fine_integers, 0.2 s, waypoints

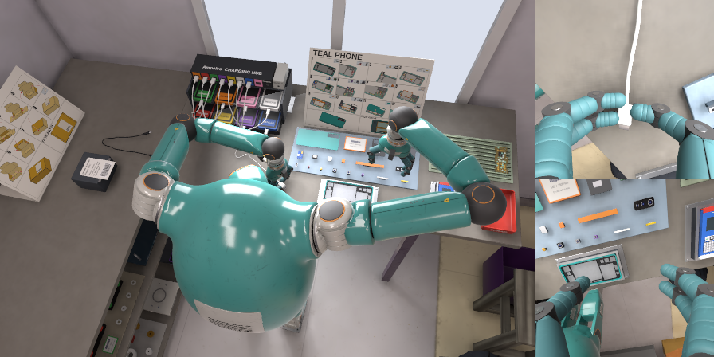R 329 -371 193, -1 0 -100, -19 -98 0, 85, tips 0 -51 146, 12 50 147, -12 50 147. L 299 -20 7, -3 -3 -100, 84 -54 -1, 7, tips 0 14 128, 12 -7 130, -12 -13 130. Base. Camera -357 -240 1348, 44 18 -88, 21 -97 -9
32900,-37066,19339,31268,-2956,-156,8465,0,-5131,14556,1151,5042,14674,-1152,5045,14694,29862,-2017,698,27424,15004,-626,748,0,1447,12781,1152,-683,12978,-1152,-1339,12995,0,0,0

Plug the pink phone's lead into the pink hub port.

32882,-37057,19355,31279,-2963,-144,8389,0,-5116,14498,1151,5007,14676,-1151,5009,14696,29862,-2018,1798,27423,15000,-635,0,0,280,12150,1152,203,12421,-1152,-282,12517,7,-1,-1
